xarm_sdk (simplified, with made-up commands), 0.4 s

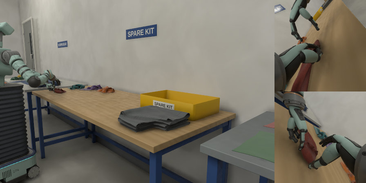R 453 -205 77, 28 14 -95, 85 43 31, 71, tips 12 -3 105, 18 81 106, 4 81 105. L 442 -105 7, 6 -17 -98, -35 92 -19, 0, tips 28 -65 79, 24 -92 102, 5 -33 53. Base. Camera -671 -2087 349, 79 59 -16, 60 -80 0
right.set_servo_cartesian([453.2, -205.3, 76.8, 162.0, 0.0, 116.7])
right.set_gripper_position(746)
right.move_thumb(12.5, -2.6, 104.5)
right.move_index(18.0, 80.7, 105.5)
right.move_middle(3.9, 81.0, 105.1)
left.set_servo_cartesian([442.5, -105.3, 7.2, -169.3, -0.1, -159.4])
left.set_gripper_position(0)
left.move_thumb(27.9, -65.1, 79.0)
left.move_index(23.8, -92.3, 101.9)
left.move_middle(4.8, -33.3, 53.5)
base.move(0.0, 0.0, 0.0)

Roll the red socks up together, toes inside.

right.set_servo_cartesian([457.4, -201.9, 74.4, 156.5, -0.2, 117.7])
right.set_gripper_position(502)
right.move_thumb(12.5, 9.4, 104.6)
right.move_index(18.0, 68.6, 105.6)
right.move_middle(3.9, 67.8, 105.1)
left.set_servo_cartesian([442.3, -105.2, 7.3, -169.3, -0.2, -159.5])
left.move_thumb(27.9, -65.0, 79.0)
left.move_index(23.4, -92.5, 101.9)
left.move_middle(4.9, -33.3, 53.4)
base.move(0.0, 0.1, 0.0)
